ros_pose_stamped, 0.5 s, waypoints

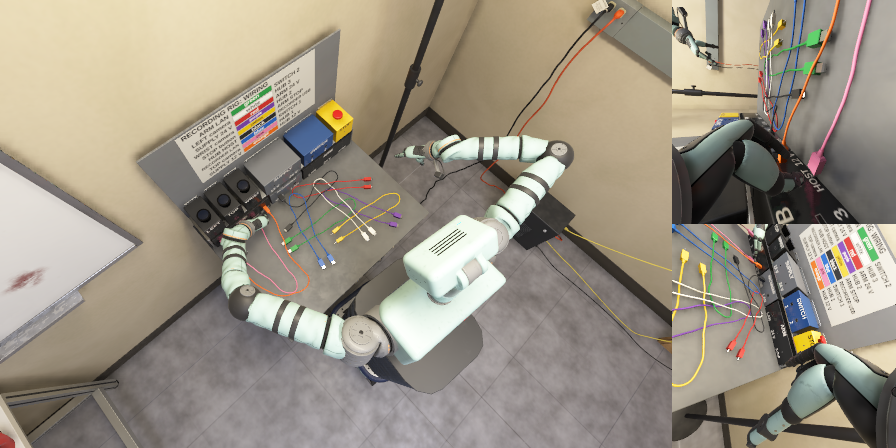R 431 -331 200, 15 -21 -97, 82 57 0, 61, tips 13 -11 103, 13 89 104, 5 37 63. L 617 226 52, 56 -9 -82, 17 99 0, 13, tips 13 -22 105, 13 -57 105, 5 -37 62. Base. Camera 108 336 1304, 24 -25 -94, -61 -79 6
right_pose: {position: {x: 0.4309, y: -0.3311, z: 0.2001}, orientation: {x: 0.460, y: 0.879, z: -0.060, w: 0.115}}
right_gripper: {position: 0.0609}
right_thumb: {thumb_x: 0.0127, thumb_y: -0.0106, thumb_z: 0.1032}
right_index: {index_x: 0.0132, index_y: 0.0889, index_z: 0.1039}
right_middle: {middle_x: 0.0049, middle_y: 0.0368, middle_z: 0.0626}
left_pose: {position: {x: 0.6173, y: 0.2263, z: 0.0520}, orientation: {x: 0.083, y: 0.950, z: -0.024, w: 0.299}}
left_gripper: {position: 0.0126}
left_thumb: {thumb_x: 0.0130, thumb_y: -0.0216, thumb_z: 0.1045}
left_index: {index_x: 0.0129, index_y: -0.0569, index_z: 0.1050}
left_middle: {middle_x: 0.0050, middle_y: -0.0366, middle_z: 0.0620}
base: {forward: 0.0000, left: 0.0000, turn_left: 0.000}

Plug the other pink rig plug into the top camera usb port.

right_pose: {position: {x: 0.4313, y: -0.3311, z: 0.1998}, orientation: {x: 0.460, y: 0.879, z: -0.060, w: 0.115}}
right_gripper: {position: 0.0605}
right_thumb: {thumb_x: 0.0126, thumb_y: -0.0103, thumb_z: 0.1033}
right_index: {index_x: 0.0134, index_y: 0.0890, index_z: 0.1042}
right_middle: {middle_x: 0.0049, middle_y: 0.0368, middle_z: 0.0625}
left_pose: {position: {x: 0.6169, y: 0.2280, z: 0.0112}, orientation: {x: 0.082, y: 0.950, z: -0.024, w: 0.299}}
left_gripper: {position: 0.0131}
left_thumb: {thumb_x: 0.0128, thumb_y: -0.0212, thumb_z: 0.1045}
left_index: {index_x: 0.0127, index_y: -0.0568, index_z: 0.1049}
left_middle: {middle_x: 0.0050, middle_y: -0.0368, middle_z: 0.0617}
base: {forward: 0.0001, left: 0.0001, turn_left: 0.000}
